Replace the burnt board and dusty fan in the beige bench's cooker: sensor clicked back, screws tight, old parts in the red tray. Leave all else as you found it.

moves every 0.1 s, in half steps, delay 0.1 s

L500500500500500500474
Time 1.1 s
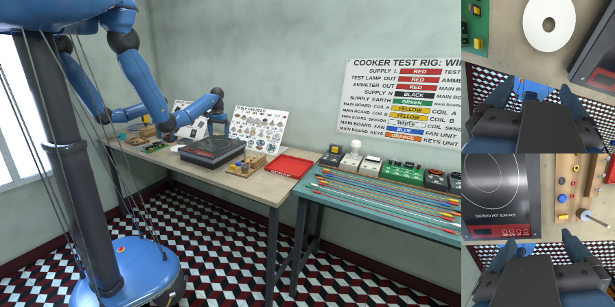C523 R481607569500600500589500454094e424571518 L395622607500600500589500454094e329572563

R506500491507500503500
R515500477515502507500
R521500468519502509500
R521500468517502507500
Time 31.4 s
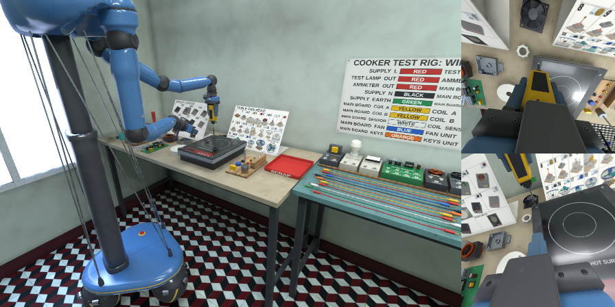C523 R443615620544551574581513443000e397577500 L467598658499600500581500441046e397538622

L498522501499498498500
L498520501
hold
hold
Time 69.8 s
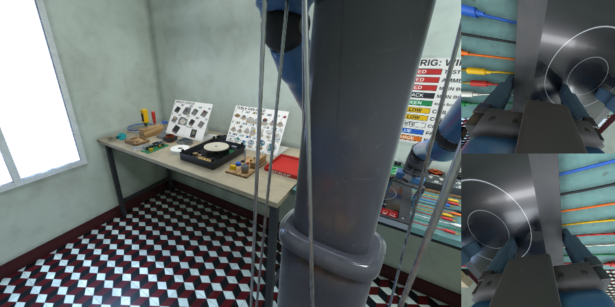C523 R676648469487599509580515442094e650551402 L637648498513599490579483442094e578553455

hold
hold
R497488507 L505490496
R509484496 L490486507
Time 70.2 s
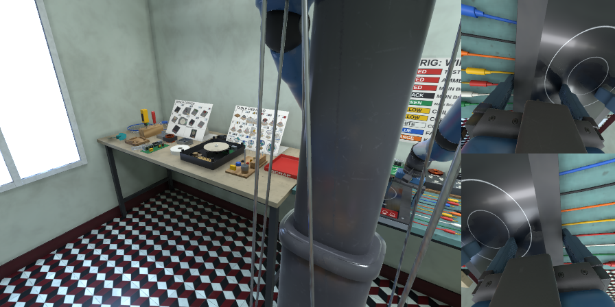C523 R676648469487599509580515442094e650551402 L637648498513599489579483442094e579552455

R515470489 L485472511
R513460488 L483460507499500498460
R508450497500500500500 L482452503500500500460
R504444502499500498500 L474452494500498503460
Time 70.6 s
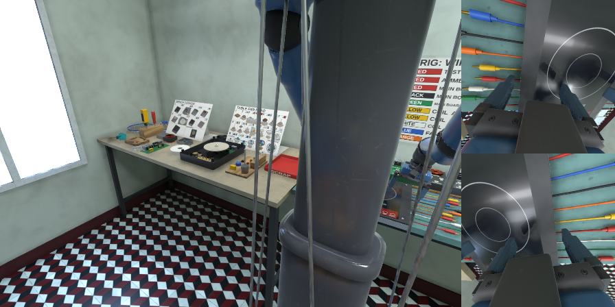C523 R679641467486598511580518442094e649556397 L634641500515598489579482441094e574557453

R502446506 L446456480500498507500
R500454507499500498500 L417462467500498510500
R500472503 L400464457500496510462
L395464457503496510500
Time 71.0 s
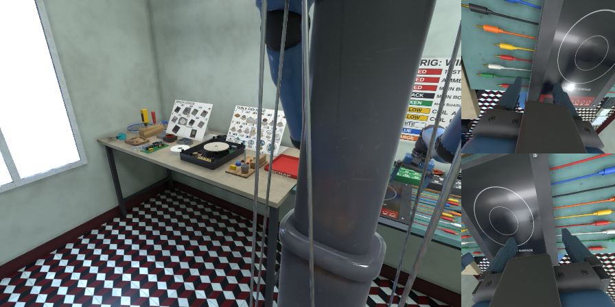C523 R680630469487599510580516442094e647558395 L621632495510599490581486442057e563566443

R499498498 L399466459503498510500
L409470462501498512500
L429478470500498510500
L452486481500498507500
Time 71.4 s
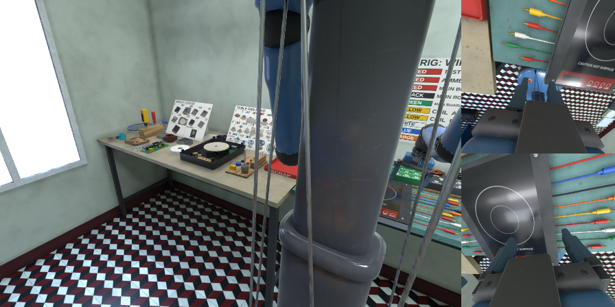C523 R679630468487599510580516442094e647558395 L600624486503600492582493444040e549574430

L473492490
hold
hold
hold
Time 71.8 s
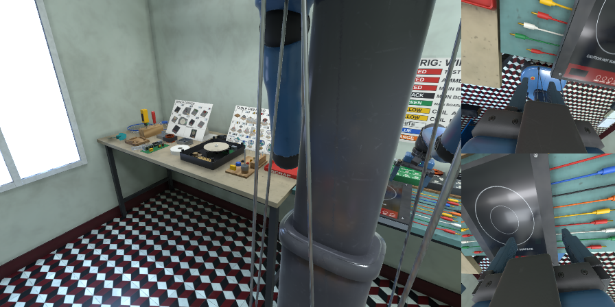C523 R679630468487599510580516442094e647558395 L595623484501600492583494444040e545575426

hold
B500502499
B500506498
B499509497
B499513496
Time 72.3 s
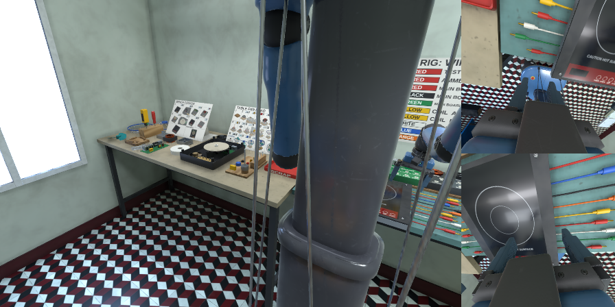C523 R679630469487599510580516442094e647558395 L595623484501600492583495444040e545575427

B499517495
B498521493
B498524492
B498527491
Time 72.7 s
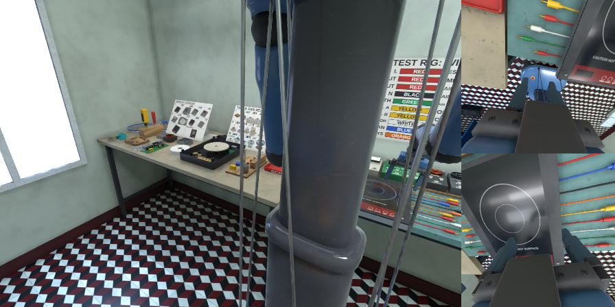C523 R675630471487599510579516441094e641558398 L591623488501600492582495443040e540575431

B498530490
B497534489
B497537488
B497540486
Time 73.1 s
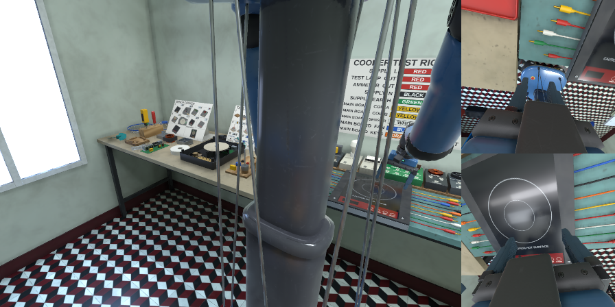C523 R667630475488599511577516438094e631558403 L583623494501600492580495440040e530575439

B497543485
B497546485
B497548484
B496550483
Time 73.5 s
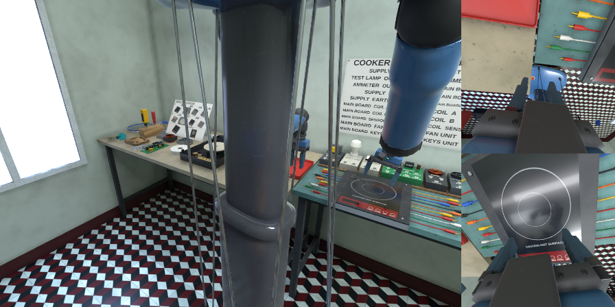C523 R655630481488599511574516435094e616558410 L573623504500600492577495437040e518575451

B496552483
B496555482
B497556481
B496558481
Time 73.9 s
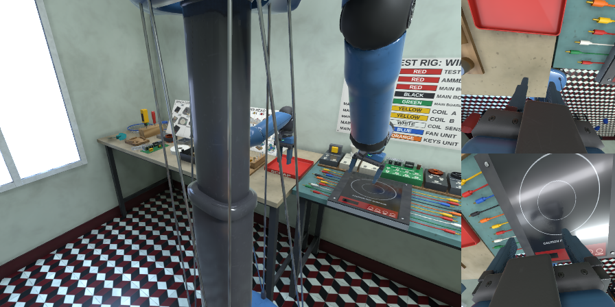C523 R642630488489599512571516431094e600558420 L561623516500600492574495433040e503575467

B496559481
B496560480
B496561479
B496562479
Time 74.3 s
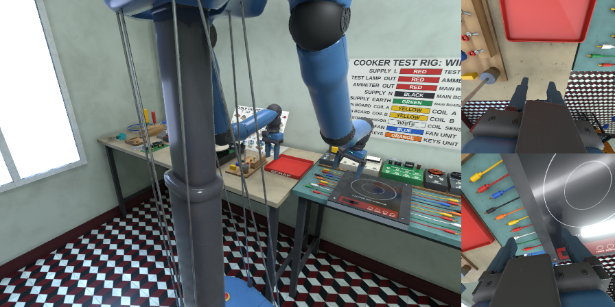C523 R628630498490599512566516427094e581558433 L549623531499600492570495428040e488575485

B496562480
B496562480
B496562479
B496562479
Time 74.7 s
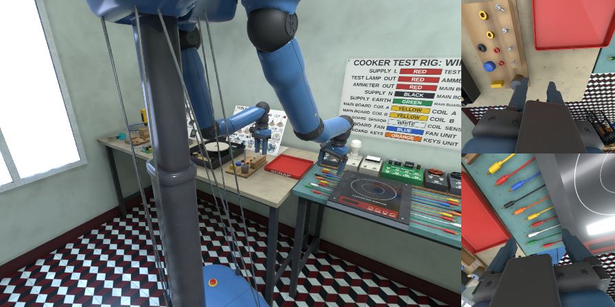C523 R614630510490599513561516423094e563558447 L537623547499600492565495424040e473575506

B496561480
B496561480
B496560480
B496558480
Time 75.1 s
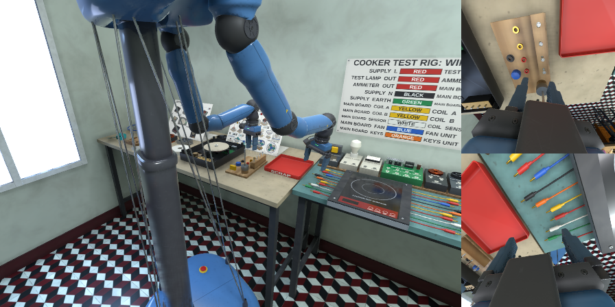C523 R600630522491599513556516419094e545558463 L526623564498600492560495420040e460575527

B496556481
B496556482
B496554482
B497551483
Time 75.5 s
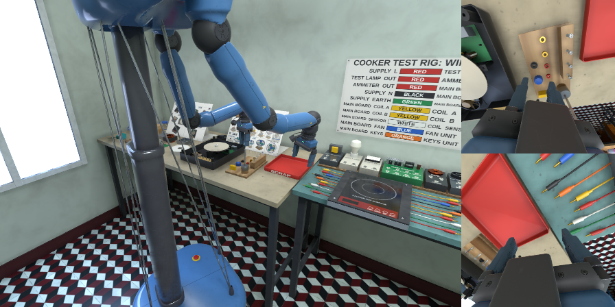C523 R588630534492599514551516416094e530558478 L516623581498600492555495417040e448575547

B497548484
B497547484
R502500499 B497544485
B497541486
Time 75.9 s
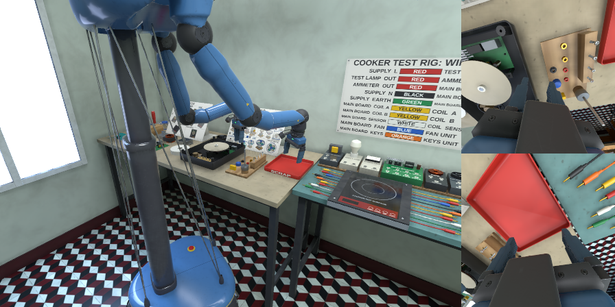C523 R579630545493599514547516413094e518558492 L509623595498600492551495414040e440575565

B497538487
B497535488
B497532490
B498529491
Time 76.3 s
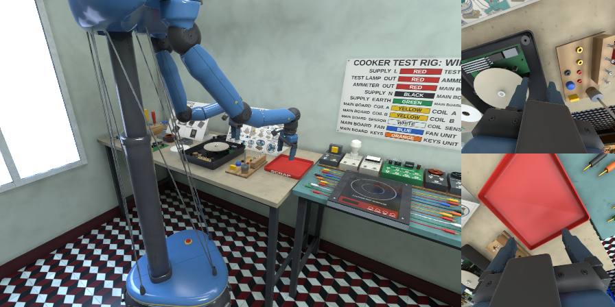C523 R572630554494599514543516411094e509558503 L504623607497600492547494412040e433575579

B498526492
B498522492
B499518493
B499515495
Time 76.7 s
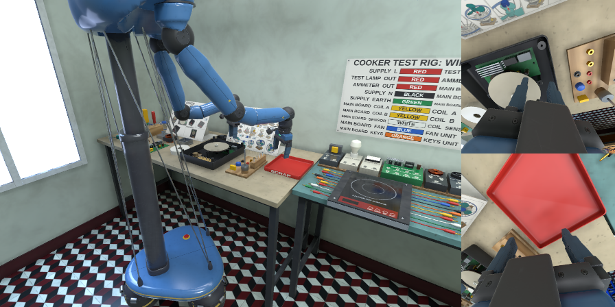C523 R567630560494599515541516410094e502558511 L501623615497600492545494411040e429575589

B499511497
B499507498
hold
hold
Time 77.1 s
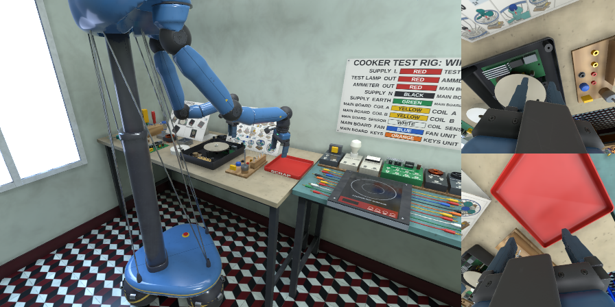C523 R565630563494599515540516410094e500558515 L500623618497600492544494410040e428575594

hold
hold
hold
hold
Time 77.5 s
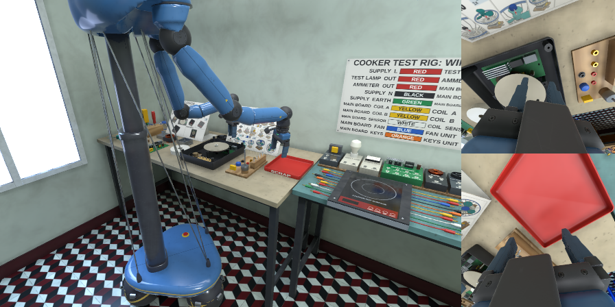C523 R565630562494599515540516410094e500558515 L500623618497600493544495410040e428575594

L473500500503494498500
L445500495508486497500
L418500493508486497500
L405502492506488498500
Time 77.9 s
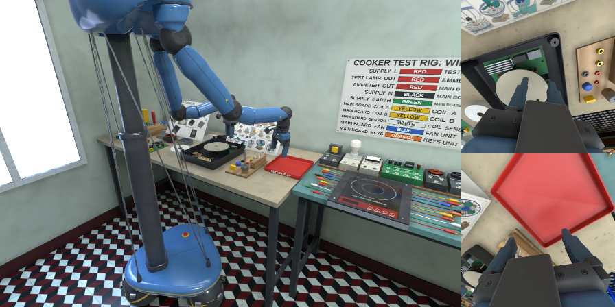C523 R565630563494599515540516410094e500558515 L494623618498600495548497412040e421576591

L414512493506490498500
L434520494504492499500
L460524497503494500500
L484526499
